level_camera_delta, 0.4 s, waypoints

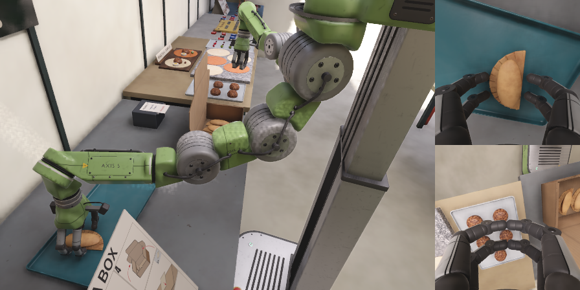R 138 503 1349, -4 99 -13, -34 -14 -93, 0, tips 19 -7 130, 18 6 131, -18 6 130, -18 -7 130. L -324 680 481, 0 100 0, -1 0 -100, 61, tips 18 39 140, 18 -38 140, -18 -39 141, -18 38 140. Base. Camera 697, 4 58 81, 100 -7 0

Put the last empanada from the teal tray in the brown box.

R500500500t500502500i500498498m500499499r500502499 L500497501500500500501t501500500i500499500m500500500r500501500 B500500500
